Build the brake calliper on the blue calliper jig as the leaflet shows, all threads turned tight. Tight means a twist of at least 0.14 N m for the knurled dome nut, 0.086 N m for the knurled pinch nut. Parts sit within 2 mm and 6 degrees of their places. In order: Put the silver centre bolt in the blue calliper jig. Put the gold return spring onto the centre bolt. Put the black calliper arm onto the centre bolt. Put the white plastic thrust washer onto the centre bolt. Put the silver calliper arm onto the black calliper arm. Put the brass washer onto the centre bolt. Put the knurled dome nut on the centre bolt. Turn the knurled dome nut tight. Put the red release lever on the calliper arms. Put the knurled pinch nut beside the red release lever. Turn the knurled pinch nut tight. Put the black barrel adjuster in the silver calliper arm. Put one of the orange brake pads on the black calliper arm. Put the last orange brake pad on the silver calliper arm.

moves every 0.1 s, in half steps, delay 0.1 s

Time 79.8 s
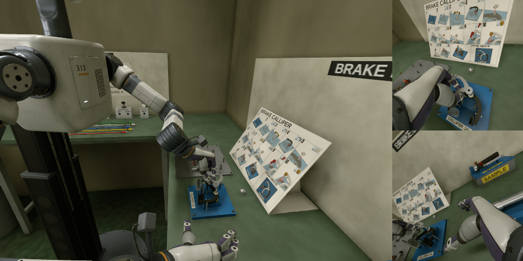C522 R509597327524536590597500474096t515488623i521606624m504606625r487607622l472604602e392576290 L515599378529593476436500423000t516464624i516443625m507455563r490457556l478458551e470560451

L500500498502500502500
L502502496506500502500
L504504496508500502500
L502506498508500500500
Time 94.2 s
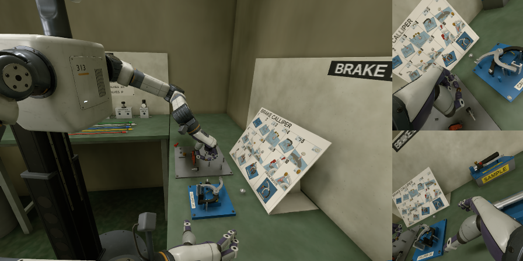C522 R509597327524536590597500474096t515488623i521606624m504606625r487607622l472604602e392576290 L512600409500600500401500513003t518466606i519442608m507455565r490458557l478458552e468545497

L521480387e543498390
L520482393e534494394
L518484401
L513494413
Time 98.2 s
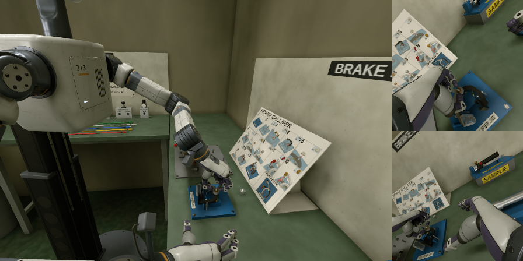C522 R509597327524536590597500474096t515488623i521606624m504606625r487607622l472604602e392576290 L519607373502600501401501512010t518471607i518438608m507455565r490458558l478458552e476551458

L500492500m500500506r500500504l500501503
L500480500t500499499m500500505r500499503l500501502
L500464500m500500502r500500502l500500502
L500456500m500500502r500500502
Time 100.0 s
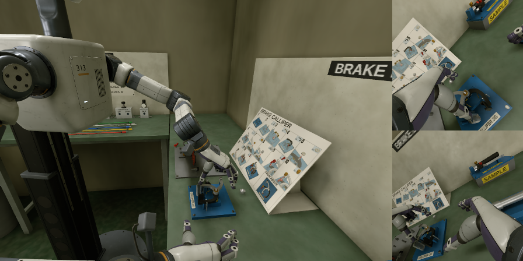C522 R509597327524536590597500474096t515488623i521606624m504606625r487607622l472604602e392576290 L519598373502600501401501512096t516511624i523396625m506400626r490460566l479461559e478548458

hold
L502500500t499493501i500507501m500506499
L506494502500494500500t500489501i500514501m500511499
L516488507500488500500t500485501i500514501m500511500
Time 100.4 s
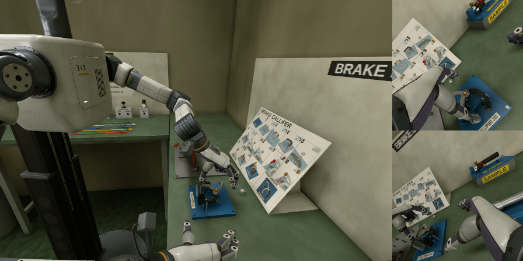C522 R509597327524536590597500474096t515488623i521606624m504606625r487607622l472604602e392576290 L519598373502600501401501512094t515508624i523399625m506398625r490460566l479461559e478548458

L531492514500482500500t500487500i500511499m500513500
L547502523500476500500t500488500i500511500m500513500
L562512530500472500500t500487500i500511500m500512500e503494490
L570518534498468500500t500487500i500512500m500512500e503494486
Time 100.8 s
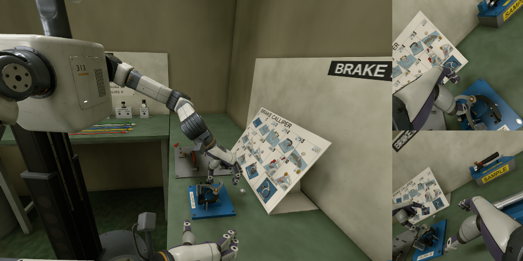C522 R509597327524536590597500474096t515488623i521606624m504606625r487607622l472604602e392576290 L526597376501600501400501498061t515492624i523416625m506414625r490460566l479461559e478547457

L570520534498468500500t500489500i500512500m500512500
L564520532498470500500t500491500i500512500m500512500
L554520527500474500500t500491500i500505500m500510500
L547522523500476498500t500498500i500505500m500505500
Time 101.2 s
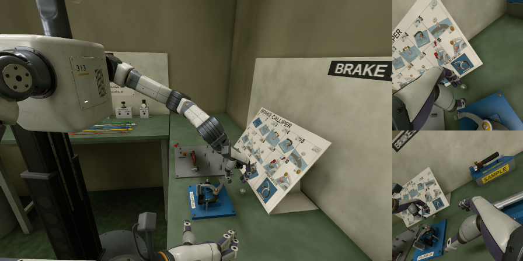C522 R509597327524536590597500474096t515488623i521606624m504606625r487607622l472604602e392576290 L540601383501600500403501478033t515478624i523431626m506429625r490460566l479461559e478546453

L533528516500480498500t500497500m500503500
L523530511500484498500
L512530505500488500500t500493499i500504499m500503499r500499498l500500498
L504526502500492500500t500498500i500501500m500501500r500500501l501500500
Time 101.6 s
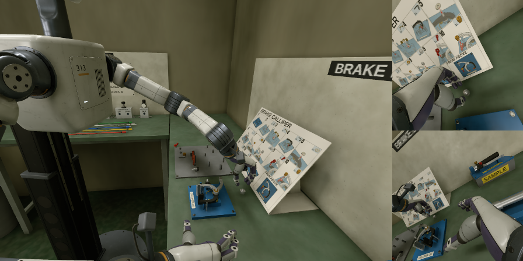C522 R509597327524536590597500474096t515488623i521606624m504606625r487607622l472604602e392576290 L545606386501600500406501466026t515475625i523434626m506433625r490460566l479461559e477547448

L500516500i500499500r500500501l500500501
hold
L500500500m500499500
hold
hold
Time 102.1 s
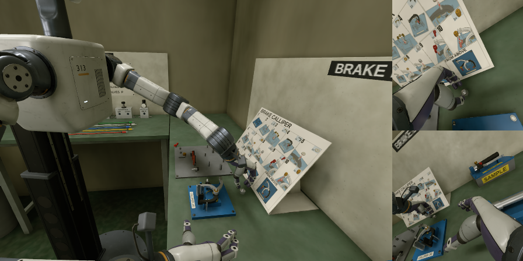C522 R509597327524536590597500474096t515488623i521606624m504606625r487607622l472604602e392576290 L546609386501600500407501463024t515473624i523434625m506434625r490460566l479461560e476548446

L502510500500498500500
L502522500
L502530500500498502500e497500490
L500528498e499496490
L502522498e500494492
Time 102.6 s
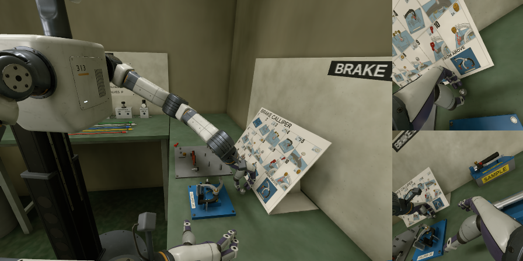C522 R509597327524536590597500474096t515488623i521606624m504606625r487607622l472604602e392576290 L546612386501600500408501462024t515473625i523434625m506433625r490460566l478461560e476549444

L500518500e500496494
L500510502
hold
L500502500
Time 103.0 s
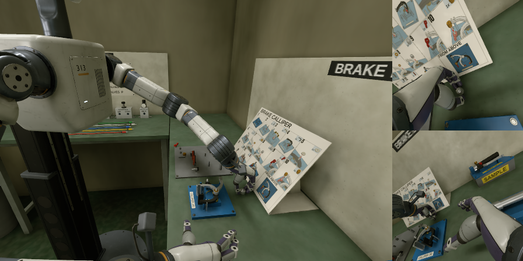C522 R509597327524536590597500474096t515488623i521606624m504606625r487607622l472604602e392575290 L546616386500600500408500462024t515473625i523434625m506433625r490460566l478461560e476548443

Lt500494500i500505500m500505500
hold
Li500505500
Li500505500m500505500
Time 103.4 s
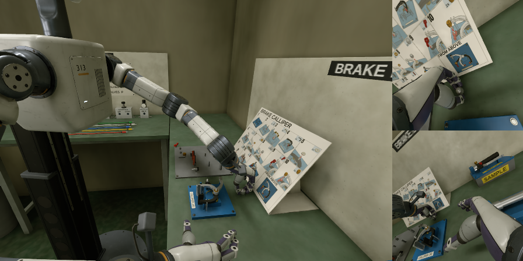C522 R509597327524536590597500474096t515488623i521606624m504606625r487607622l472604602e392576290 L546617386500600500408500462019t515470625i523436626m506436625r490460566l478461560e476548443

Lt500499500i500501500m500501500
Lt500494498i500502499m500502499r500500499l500500499
Lt501489497i499503499m500503498r500500497l501500497
Lt501488496i499504498m500504498
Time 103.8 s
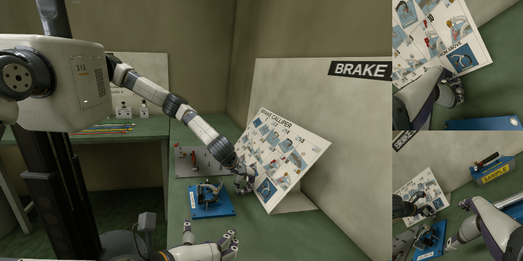C522 R509597327524536590597500474096t515488623i521606624m504606625r487607622l472604602e392576290 L546617386500600500408500462015t515469625i524439626m506438626r490460566l478461560e476548443

Li499505498m500505498r500500497l501499497
Lt501490497r500500497l501500497
Lm500506498r500500497
Lr500500497l500500498
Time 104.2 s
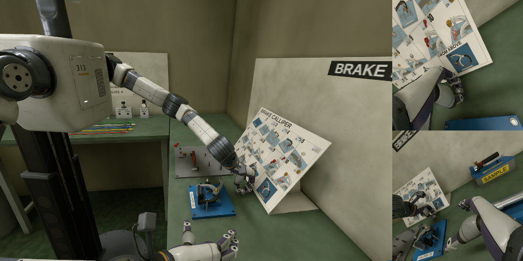C522 R509597327524536590597500474096t515488623i521606624m504606625r487607622l472604602e392576290 L546617386500600500408500462013t515467624i524439625m506438625r490460562l479460556e476548443

hold
Lr500499497l500500498
L500490500
L498474500r500499498l500499498
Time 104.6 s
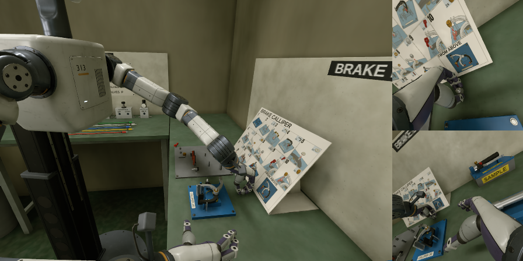C522 R509597327524536590597500474096t515488623i521606624m504606625r487607622l472604602e392576290 L546617386500600500408500462013t515467624i524439625m507438625r490460559l479460553e476548443

L486460493
L467456484r499499499
L448452473
L436446468r500499499l500499499e507488512
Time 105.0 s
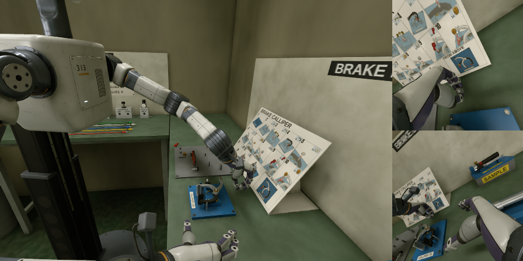C522 R509597327524536590597500474096t515488623i521606624m504606625r487607622l472604602e392576290 L542609384500600500408500462013t515467624i524439625m507438625r490459557l478459552e477547446

L430444466e508486506
L432448466
L436456468
L444462471
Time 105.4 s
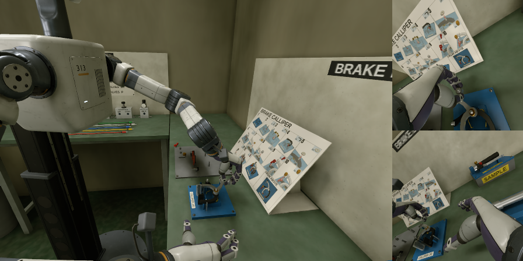C522 R509597327524536590597500474096t515488623i521606624m504606625r487607622l472604602e392576290 L529598377501600500408501462013t515467624i524439625m507438625r490458556l478459551e478545447

L451474475
L459492480
L471510486e497502490
L484522493e500498494
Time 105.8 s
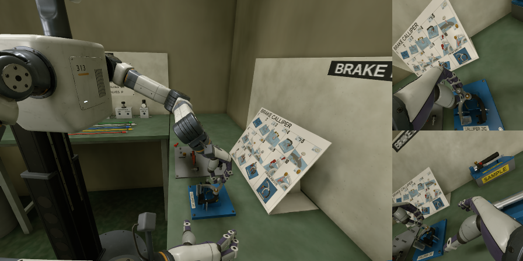C522 R509597327524536590597500474096t515488623i521606624m504606625r487607622l472604602e392576290 L519594373501600500408500462013t515467624i524439625m507438625r490458556l478459551e478545445

L496520498e502496498
hold
hold
hold
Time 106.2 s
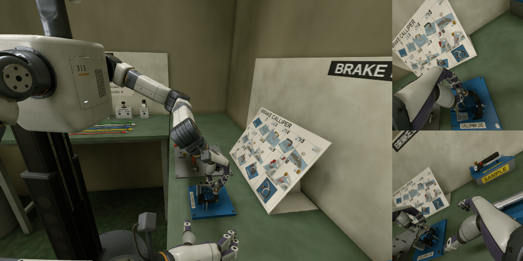C522 R509597327524536590597500474096t515488623i521606624m504606625r487607622l472604602e392576290 L518598372500600500408500462013t515467624i524439625m507438625r490458556l478458551e478545444

L502502500
L502504500
L502506500
L500508500
L500508500
